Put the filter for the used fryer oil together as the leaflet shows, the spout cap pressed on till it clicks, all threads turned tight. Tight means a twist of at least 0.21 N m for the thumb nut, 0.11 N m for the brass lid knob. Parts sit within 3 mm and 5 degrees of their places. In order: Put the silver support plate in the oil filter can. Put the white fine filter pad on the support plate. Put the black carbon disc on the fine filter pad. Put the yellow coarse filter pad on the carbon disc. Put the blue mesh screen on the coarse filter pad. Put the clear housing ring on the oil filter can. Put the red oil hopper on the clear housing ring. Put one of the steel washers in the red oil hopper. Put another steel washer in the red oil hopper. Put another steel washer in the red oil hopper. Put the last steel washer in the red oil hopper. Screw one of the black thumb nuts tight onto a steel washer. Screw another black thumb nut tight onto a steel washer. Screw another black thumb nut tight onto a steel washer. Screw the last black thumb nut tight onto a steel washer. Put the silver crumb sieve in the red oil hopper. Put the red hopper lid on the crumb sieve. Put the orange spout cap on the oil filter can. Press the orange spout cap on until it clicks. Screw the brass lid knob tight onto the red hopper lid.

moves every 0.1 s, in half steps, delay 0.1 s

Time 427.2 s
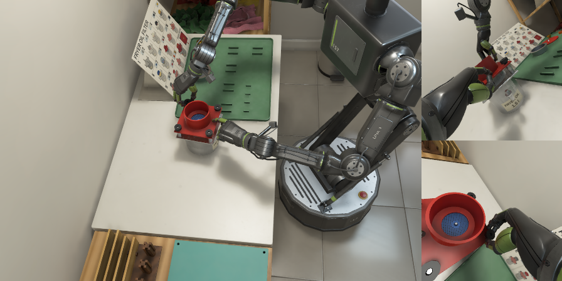C555 R448786500500600500405500469020t514529624i524564625m506564625r490543556l478542551e506711571 L483800467454582534566557451000t533422595i529390621m505460564r490462558l478463555e592778416

R502502499502600500500t500501500i500499500m500499500e490510409
R502502499502560500500t499498500i501502500m500502500
R502502499502480500500t500497500i501503500m500503500 Li500504502
R504500501500420498500i500503500
R503496505499398498500i500501500m500501500e509500578 L501502502498500500500i499505502
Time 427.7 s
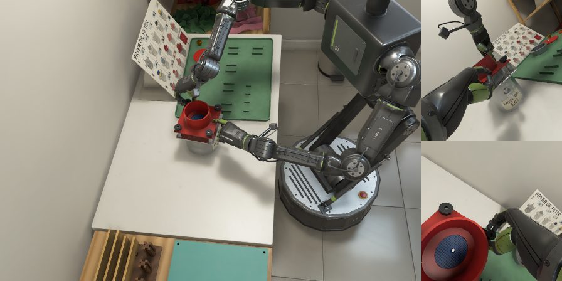C555 R448787499499600500402499520025t513527624i525566625m506567625r490543556l478542551e504712561 L483801466453581535566558452000t533422595i530387620m505460564r490462558l478463555e592778417

R503496505498402500500e511490560 Li499505502
R504496501498420501500 Li499505502
R502494499498434501500r500499501l500499501 Li499505502
R500496500498440500500t502505500i499496500m500499500r500497510l501497508 Li499506502
R500496500498440500500m500499500 L502504499
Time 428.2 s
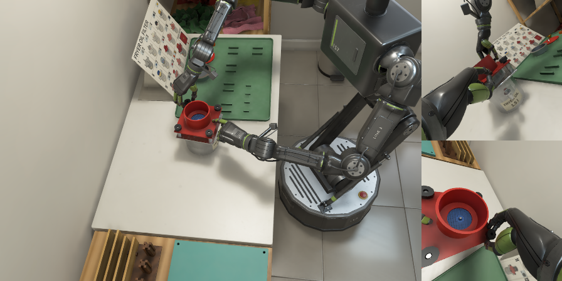C555 R448787500500600501418500443027t513526624i525567625m506568625r490543556l478542551e506712575 L483801466453581535565558452000t533422595i529388621m505460564r490462558l478463555e593778417

R500498502500442502500i499496500m500499500r500499508 Li499506502
R500496502500442502500t501503499i499499500m500498499e500558502 Li499506502e498498500
R501498502500460500500t500514496i499494498m500493498r500500499l500501499 Li499507502
R501498502500504500500t500524492i498490497m500489496r500500497l501500497e500514502
R502498500502544500500t500524491i499488496 Li499507503
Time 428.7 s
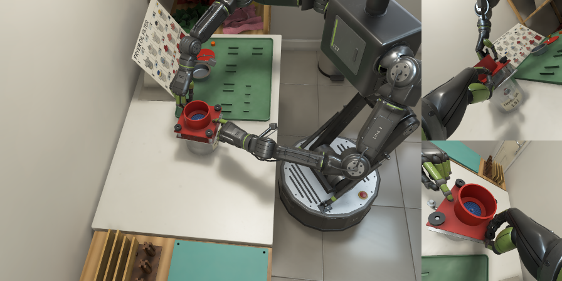C555 R448787500500600500455500411021t517529624i524565625m506566625r490540566l479539559e507722577 L483801466453581535565558452000t533422595i529389621m505460564r490462558l478463555e593778417

R502498499502560500500m499490496r500500497l501500497
R502498499502566500500t500520494i499490497m499490497r500500497e497486497
R502498499500566500500t500514496i498493498m499492497l500500498e499514494 Li499508503e498492501
R500498500500570502500t501512497i498494499m500493498r500500497l500500498e497532487 Le496494501
R500498500502582500500i499495499l500500498
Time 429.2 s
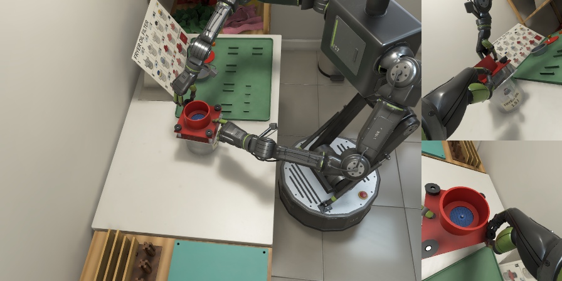C555 R448787500501600500417501444019t514530624i524563625m506566625r490540561l479539555e507720578 L483800466453581535565559452000t533422595i529389621m505460564r490462558l478463555e592778417

R500498500502596500500t501510497i499495499m500494498 Li499507502
R500498500502604500500t500504499i500498499m500498499r500501500
R500498500502602500500t500499500i500501500m500501500r500500502l500500501
R502498500502534500500t500498500i500503500m500503500 Li499508502
R504498501500452500500t500498500i500504500m500503500e505492542
